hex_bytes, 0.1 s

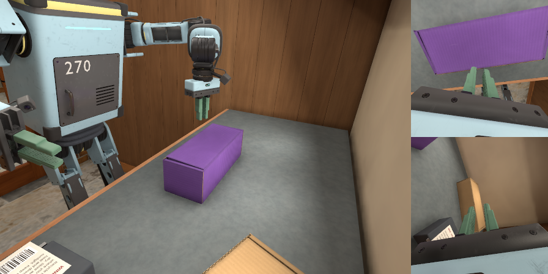R -260 205 359, 94 24 -23, 20 -96 -19, 20. L -3 256 751, 1 100 0, -75 0 -66, 15. Base. Camera 450, 1 41 91, 100 -3 0

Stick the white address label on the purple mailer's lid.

7446DE7477EC6A37EFD1D82078D7E58037FE68FFEE800800800
